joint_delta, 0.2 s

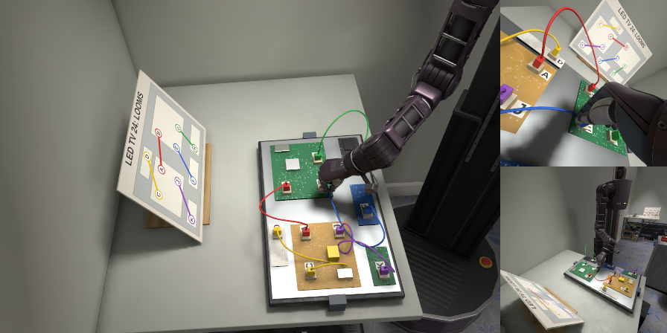R joints -4 3 9 91 148 72 -115, 375 -316 92, -4 -4 -100, 38 -93 2, 0, tips 12 35 106, 14 46 106, 6 38 53, -8 36 47, -18 35 43. Torso joints 924. Base. Camera 1019 -71 1040, -50 -38 -78, -55 83 -6

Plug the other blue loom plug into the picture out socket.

R500498501492498492508501t502523491i504478490m500500500r500500500l501499500 B500500500
